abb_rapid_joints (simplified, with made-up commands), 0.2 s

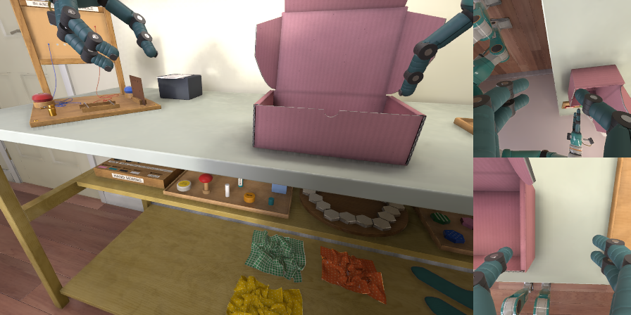R joints 109 66 -73 101 -96 81 -32, 583 -174 891, 26 2 -97, 6 -100 -1, 103, tips 0 -61 146, 12 59 147, -12 59 147. L joints 66 91 -30 98 -50 79 14, 483 283 937, -1 -64 -77, 98 -14 11, 59, tips 0 39 146, 12 -38 147, -12 -38 147. Torso joints 381. Base. Head 17 25. Camera 183 27 937, 86 26 -43, 29 -96 0
T_ROB_R: MoveAbsJ [109.5,65.9,-73.1,101.1,-96.2,80.8,-32.2], v10, fine, tool0;
T_ROB_R: g_MoveTo 102.9;
T_ROB_R: Set_thumb [0.0,-60.8,145.8];
T_ROB_R: Set_index [11.5,59.3,146.5];
T_ROB_R: Set_middle [-11.5,59.1,146.9];
T_ROB_L: MoveAbsJ [65.6,91.0,-30.3,98.1,-50.5,78.6,14.0], v10, fine, tool0;
T_ROB_L: g_MoveTo 59.4;
T_ROB_L: Set_thumb [0.0,38.7,145.9];
T_ROB_L: Set_index [11.5,-37.5,146.5];
T_ROB_L: Set_middle [-11.5,-38.0,146.5];
Set_torso [381.4];
Set_base [0.0,0.0,0.0];
Set_head [17.0,25.5];

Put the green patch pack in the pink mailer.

T_ROB_R: MoveAbsJ [106.9,71.7,-72.1,100.4,-93.1,80.3,-42.7], v300, fine, tool0;
T_ROB_R: g_MoveTo 103.7;
T_ROB_R: Set_thumb [0.0,-61.2,145.7];
T_ROB_R: Set_index [11.5,59.7,146.5];
T_ROB_R: Set_middle [-11.5,59.6,146.8];
T_ROB_L: g_MoveTo 59.7;
T_ROB_L: Set_thumb [0.0,38.4,145.2];
T_ROB_L: Set_index [11.5,-37.9,146.5];
T_ROB_L: Set_middle [-11.5,-38.4,146.6];
Set_base [-0.1,-0.1,0.0];
Set_head [16.8,25.5];
